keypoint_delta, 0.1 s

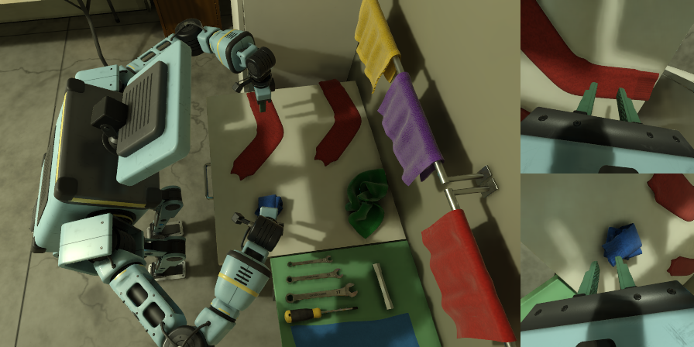R 15 1025 340, 5 90 42, 12 -43 90, 30. L -6 1016 784, 0 100 1, -19 -1 98, 36. Base. Camera 1212, -1 90 45, 100 1 0

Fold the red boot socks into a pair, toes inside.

R509481512499504472503515476 L500500500
